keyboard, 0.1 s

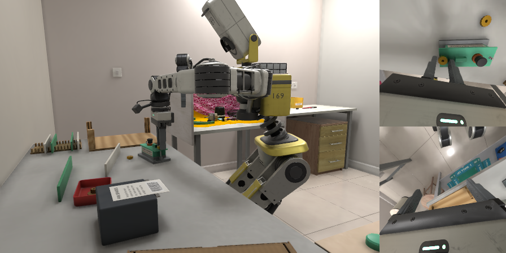R -32 107 1296, 0 100 0, 0 0 -100, 110. L -104 217 902, 0 100 0, -33 0 94, 29. Base. Camera 1022, 0 17 99, 100 2 0

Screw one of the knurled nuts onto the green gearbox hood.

L> a1 r1 w1 q7
